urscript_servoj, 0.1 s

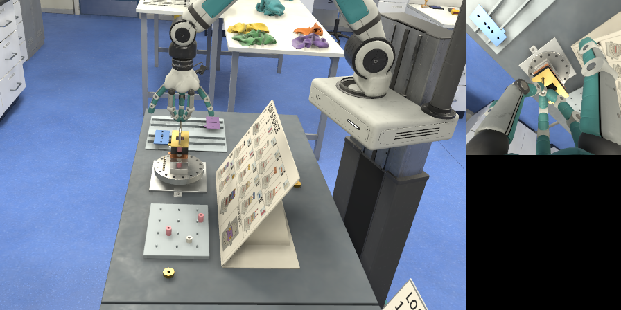R joints 20 29 106 0 45 -92, 551 -173 195, 0 0 -100, 31 95 0, 9, tips 0 -12 146, 90 -29 145, 7 10 146, -8 11 146, -89 -29 145. Torso joints 803. Base. Camera 911 1027 793, -35 -79 -50, -93 37 8
servoj([0.3409, 0.5139, 1.8483, 0.0006, 0.7786, -1.6009])
rq_move(240)
set_thumb([0.000, -0.012, 0.146])
set_index([0.090, -0.029, 0.145])
set_middle([0.007, 0.010, 0.146])
set_ring([-0.008, 0.011, 0.146])
set_little([-0.089, -0.029, 0.145])
set_torso([0.803])
set_base([0.000, 0.000, 0.0000])

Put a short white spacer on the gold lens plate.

servoj([0.3420, 0.5242, 1.8493, 0.0006, 0.7674, -1.6020])
rq_move(255)
set_thumb([0.000, 0.001, 0.139])
set_index([0.089, -0.029, 0.145])
set_middle([0.000, 0.001, 0.139])
set_ring([-0.001, 0.000, 0.139])
set_little([-0.090, -0.029, 0.145])
